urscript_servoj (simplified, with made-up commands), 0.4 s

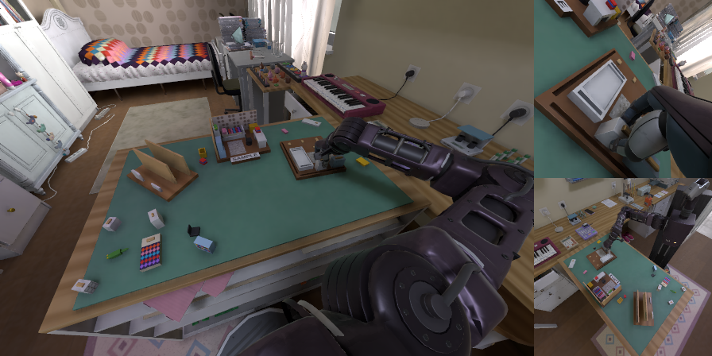R joints 106 105 -106 120 54 -68 41, 363 -500 52, -5 -15 -99, 92 -40 2, 14, tips 10 26 104, 15 52 104, 6 52 105, -9 36 47, -18 35 43. Torso joints 529. Base. Head -38 46. Camera 112 -73 463, 55 -41 -73, -62 -79 -1
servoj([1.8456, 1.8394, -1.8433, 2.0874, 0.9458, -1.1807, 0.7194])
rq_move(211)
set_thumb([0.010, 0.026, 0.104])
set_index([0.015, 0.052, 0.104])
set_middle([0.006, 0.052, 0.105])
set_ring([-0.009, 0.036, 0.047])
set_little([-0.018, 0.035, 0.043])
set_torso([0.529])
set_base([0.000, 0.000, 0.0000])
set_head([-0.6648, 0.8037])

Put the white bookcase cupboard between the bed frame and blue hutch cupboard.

servoj([1.8334, 1.8415, -1.8666, 2.0782, 0.9367, -1.1508, 0.7288])
rq_move(255)
set_thumb([0.018, 0.064, 0.083])
set_index([0.017, 0.034, 0.097])
set_middle([0.004, 0.034, 0.095])
set_base([0.000, 0.000, -0.0001])
